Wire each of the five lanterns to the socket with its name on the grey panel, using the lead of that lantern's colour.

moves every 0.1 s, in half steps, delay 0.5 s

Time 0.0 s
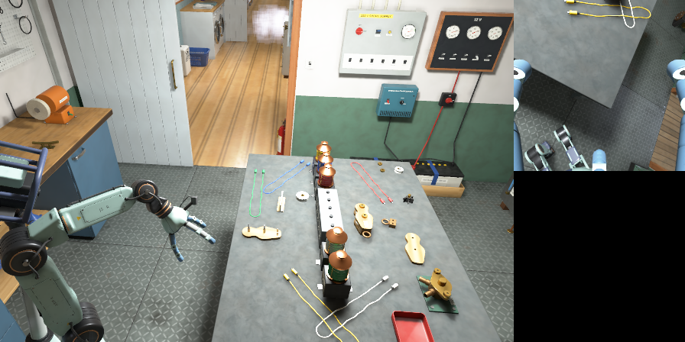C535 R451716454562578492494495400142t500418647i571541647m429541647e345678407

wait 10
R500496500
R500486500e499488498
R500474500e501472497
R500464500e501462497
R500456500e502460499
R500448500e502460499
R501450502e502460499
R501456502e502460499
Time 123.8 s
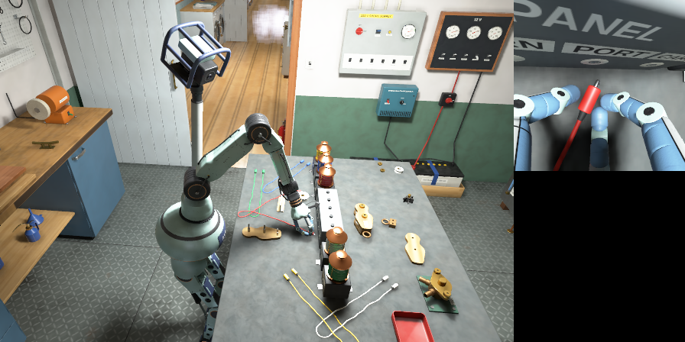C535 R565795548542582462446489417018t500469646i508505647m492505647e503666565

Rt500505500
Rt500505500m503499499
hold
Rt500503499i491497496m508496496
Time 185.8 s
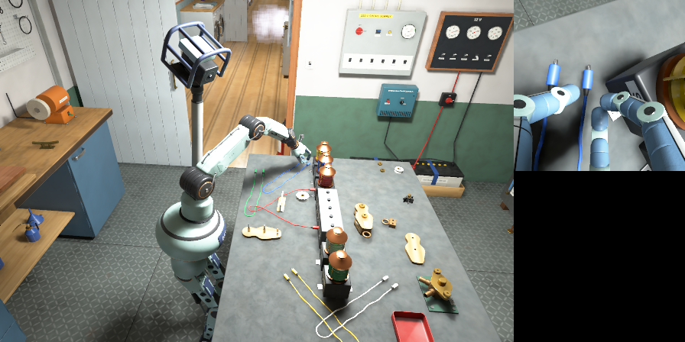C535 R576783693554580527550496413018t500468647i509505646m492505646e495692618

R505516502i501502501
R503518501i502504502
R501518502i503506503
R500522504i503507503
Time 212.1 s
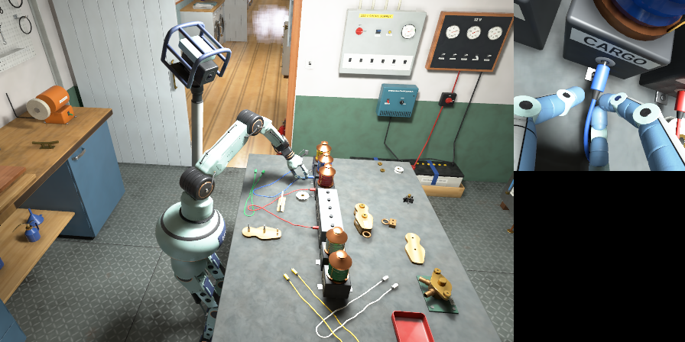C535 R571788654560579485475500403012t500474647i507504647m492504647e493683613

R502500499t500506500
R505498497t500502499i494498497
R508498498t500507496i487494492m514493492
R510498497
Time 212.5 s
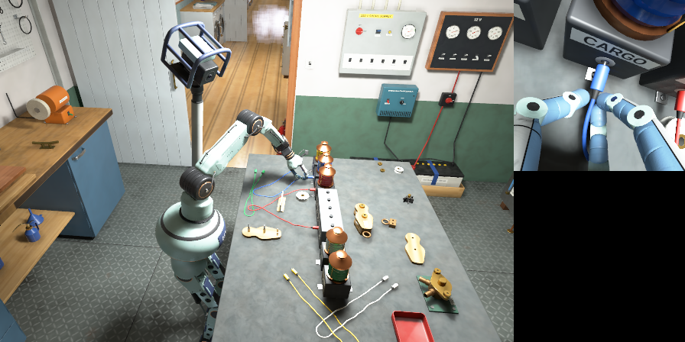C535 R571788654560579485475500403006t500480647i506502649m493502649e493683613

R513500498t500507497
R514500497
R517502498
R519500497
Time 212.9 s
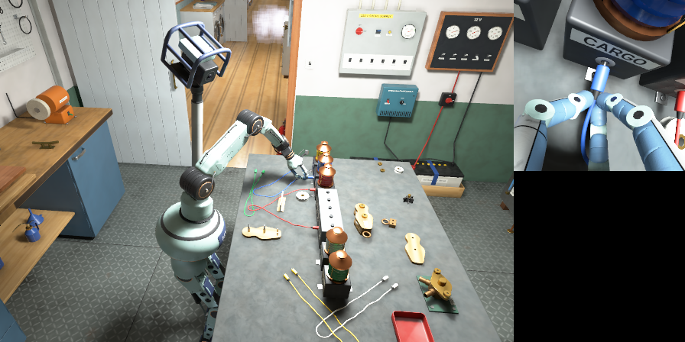C535 R571788654560579485475500403003t500484647i505502649m494503649e493683613

R521500496i490494494
R522500496
R522502496
R521502494t500506498i492493495m520492490
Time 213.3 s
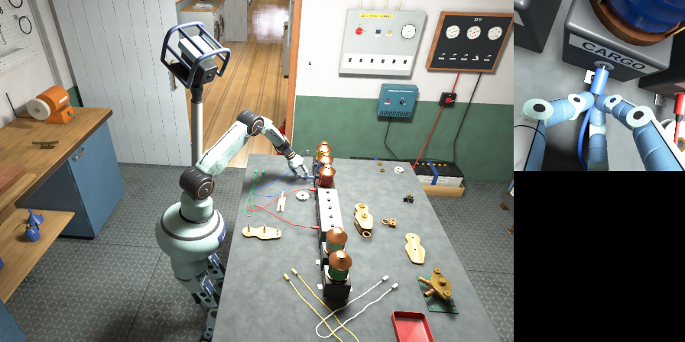C535 R572788654559579485475500403001t500485646i504501648m493502649e494683613

R520502495t500507498i491492494m522492489
R513502494t500508497i491491493m523491488
R506502495t500509496i490491492m524490486
R502502495i488490491m525490486
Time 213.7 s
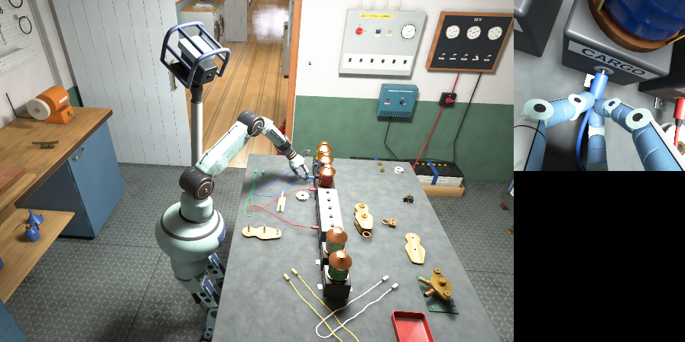C535 R574788654559579485476500403002t500486646i499502646m489502651e494684613

R498504496t500511495i487490490m526489484
Ri486490489m527489483
Rt500513494i484490488m527488483
Rt500514493i483489487m528488481
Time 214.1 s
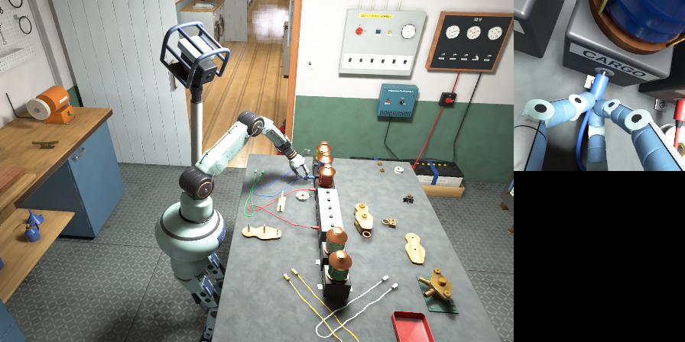C535 R574787654559579485476500403002t500486646i498502646m489502651e494684612

Ri482489486m529487481
R500502496t500515492i481488485m530487479
R498502496t500516492i481488484m531486478
R496502497
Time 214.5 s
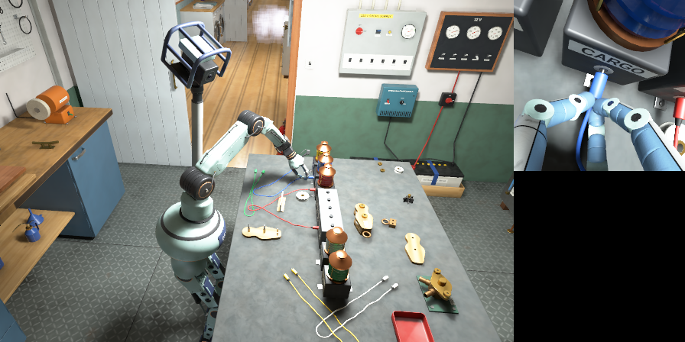C535 R573788654560579485476500403001t500486646i499501646m490502651e494683613

R495502498
Rt500514493i483489487m528488481
R501500497t500510495i487492491m524491486
R507500496t500509496i489493492m522492487
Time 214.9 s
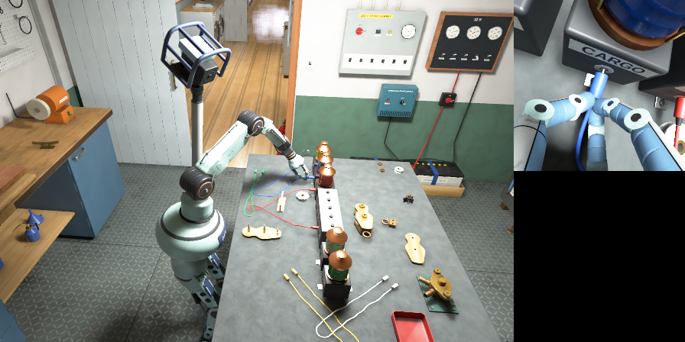C535 R573788654560579485476500403001t500486646i499501646m490501651e494683613

R513500496t500510495i488492491m523491486
R516500496t500508496i490493493m521492488
R518500496t500509496i489493492m523491487
R520500495t500510496i488492492m524491486
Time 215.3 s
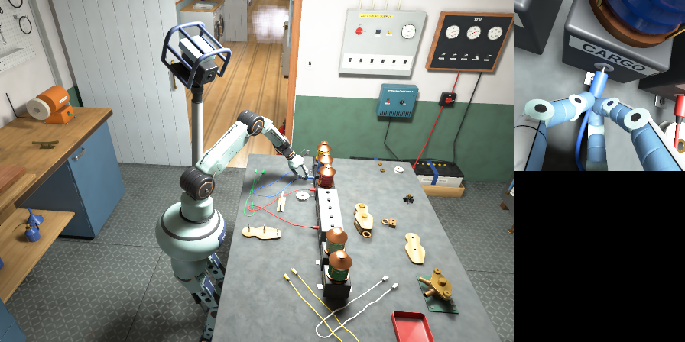C535 R573788654560579485475500403001t500486646i499501646m490501651e493683613

R524502495t500511495i488491491m525490485
R526502494i487491490m527489484
R530502492t500512494i487490489m528489482
R531502491t500513494i486489489m529488482
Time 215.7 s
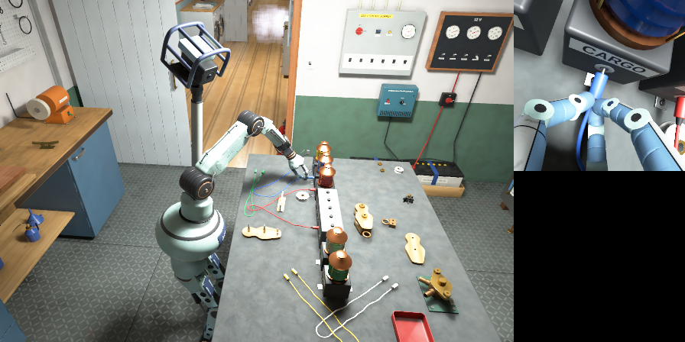C535 R573788654559579485476500403001t500485646i499501646m490501651e494684613

R530502489i486489488m531488481
R528502488t500514493i485488487m532487479
R519504488t500515492i485488486m533487478
R508504489i484487486
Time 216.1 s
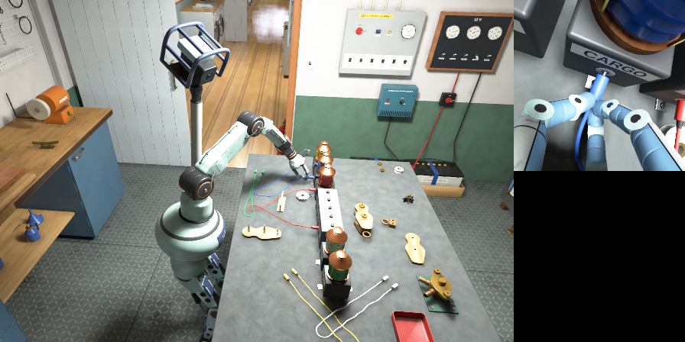C535 R574788655559579485476500403003t500486646i497501645m488501651e494684613

R500506491
R494506492
hold
Rm532487478
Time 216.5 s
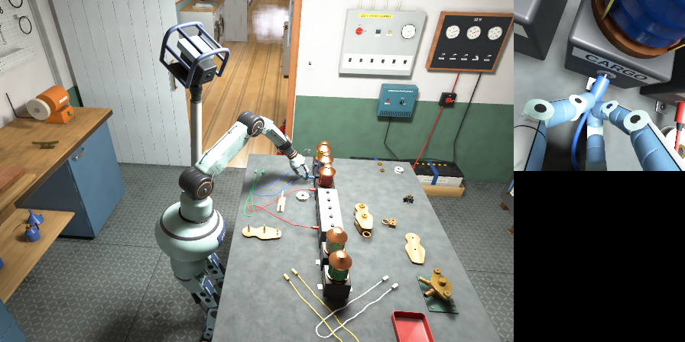C535 R574787655559579486477500403004t500486646i496501645m488501651e495684612

R500502496
hold
hold
R498502496
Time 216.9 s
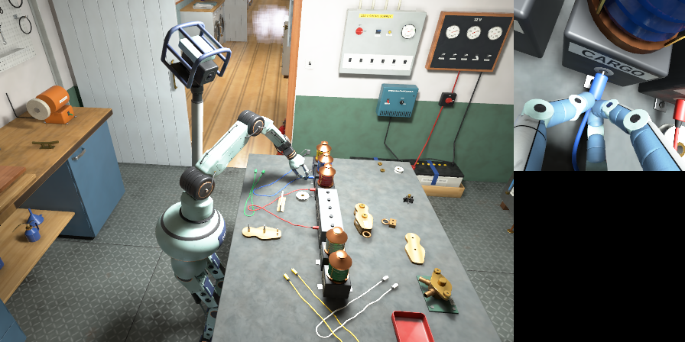C535 R574787654560579486476500403002t500486646i497501646m489501651e494683612

R495502498
R495502498
hold
R503500496i482488485
R509500496
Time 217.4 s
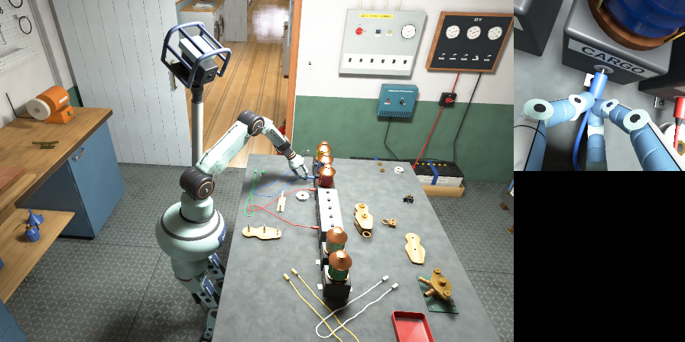C535 R573788654560579485476500403002t500486646i498501646m489501651e494683613

R513500496
R515500495
R517500494
R521500494
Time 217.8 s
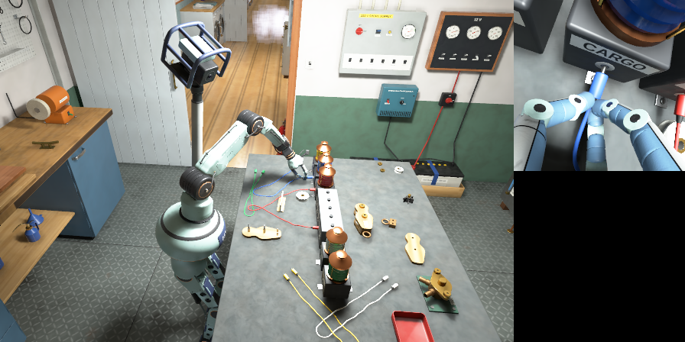C535 R572788654560579485476500403002t500486646i498500646m489501651e493683613

R525502492
R527502491
R530502489
R534502488
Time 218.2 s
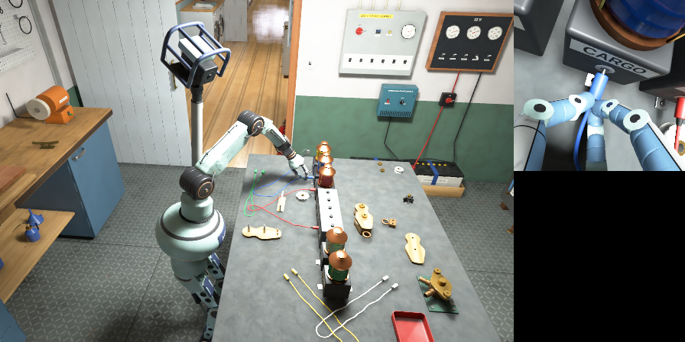C535 R573788654559579485476500403003t500486646i497501645m489501651e494684613

R537504488
R539504488
R535508489
R533508490
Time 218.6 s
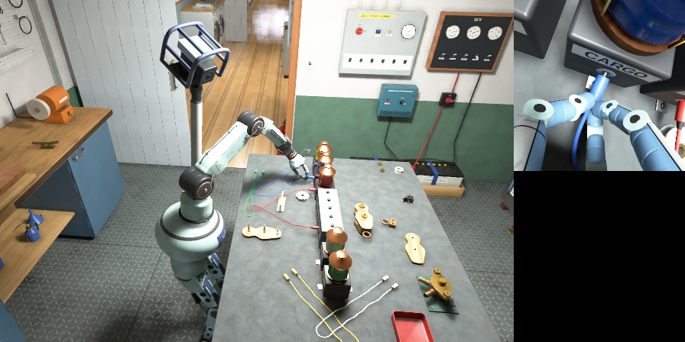C535 R574788655559579486477500403004t500486646i496501645m488501651e494684613

R520510490t500513494i486485486
R505510491
R494510492
R486510494m535485477
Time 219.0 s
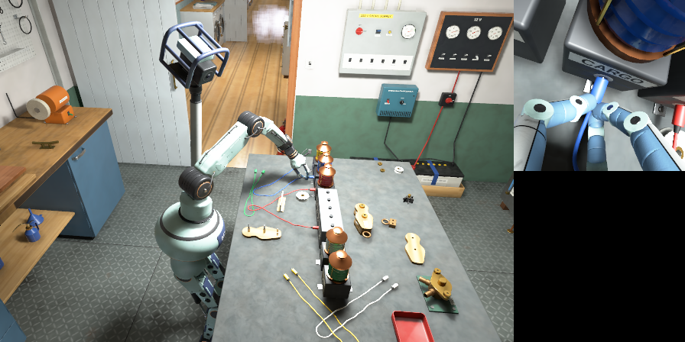C535 R575787655559579486477500403005t500488644i495503645m487503652e495685612

R488510495
Rt500516492
R496506496
hold
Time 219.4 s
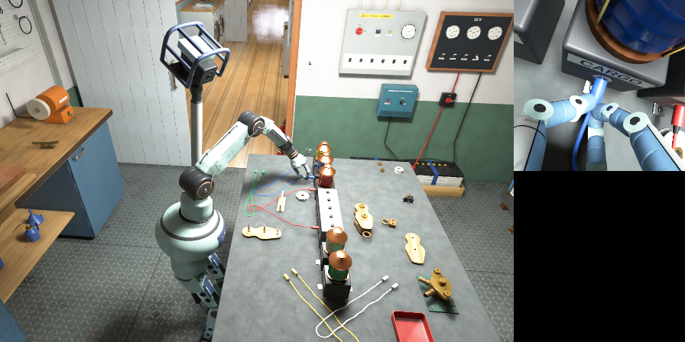C535 R575787654559579486476500403006t500487645i494503645m486503652e495684612

Rt500500498i499498498m514498493
Rt500495499i505501501m498507501
hold
Rt500494498i504503500m497505500
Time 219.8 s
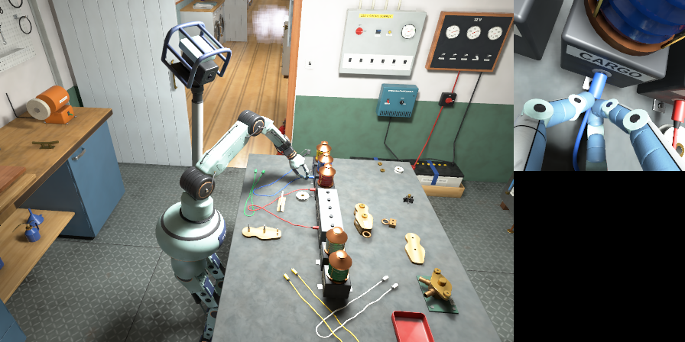C535 R574787654560578485476501403002t500485646i498500646m490501651e494683612

Rt500494499i504503501m497503500
Rt500491500i504503500m498501499
Rt500490502i504503500m500500499
Ri503502500m502499498
Rt500496502m503499498
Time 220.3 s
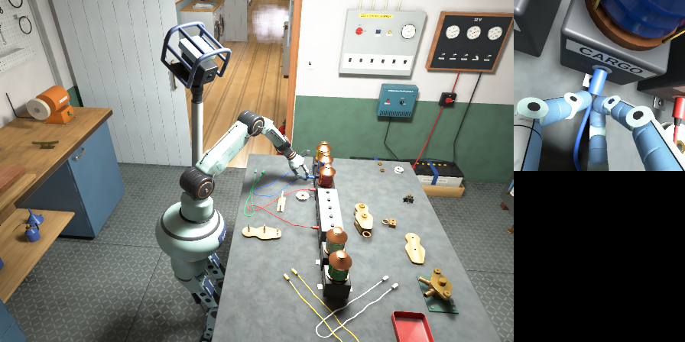C535 R573788654560579485475500403006t500481645i502500646m489505651e494683612

Rm503499498
Rm502499498
Rm502499498
hold
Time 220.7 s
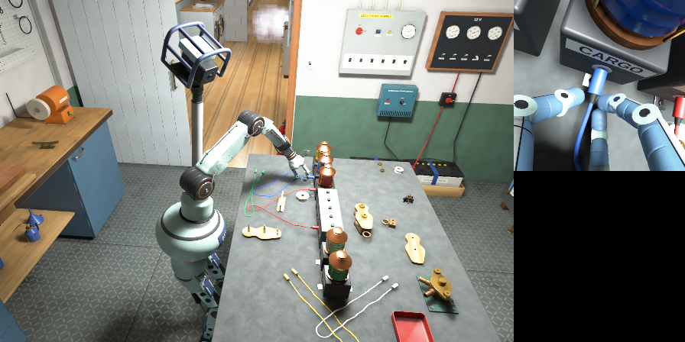C535 R573788654560579485475500403017t500472645i506503646m487507650e494683612

Rt500506500i496498500m506496499
R496502500m505497500
R494502501t500506500
Rt500506500
Rt500506500i497499499
Rt500506500
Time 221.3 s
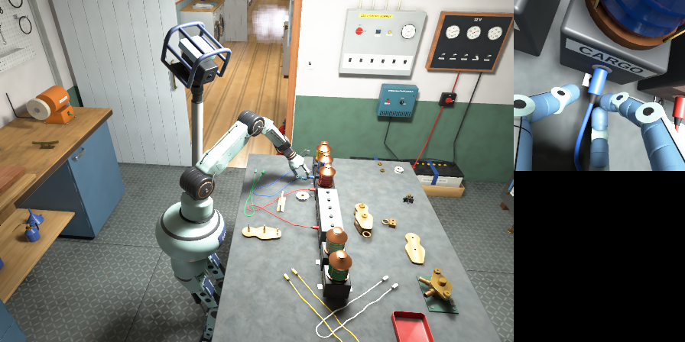C535 R573788654560579485475500403018t500468647i508504647m491505647e494683612

Rt500506500
Rt500506500
Rt500506500
Rt500503499i494498497m506497497
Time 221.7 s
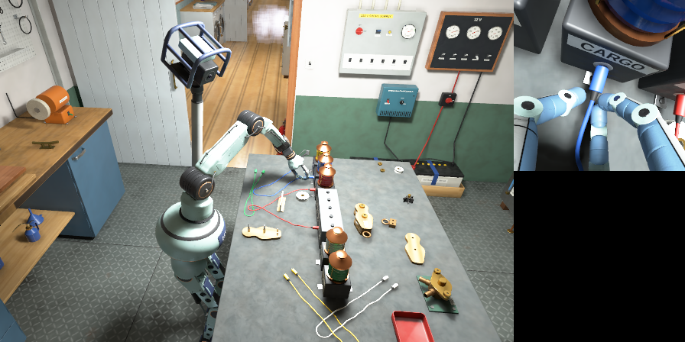C535 R573788654560579485475500403009t500476647i507503648m493503648e494683613

Rt500509496i486493492m515492492
R502500499t500511494i483491490m517490489
R506500499
R508500498m517492490
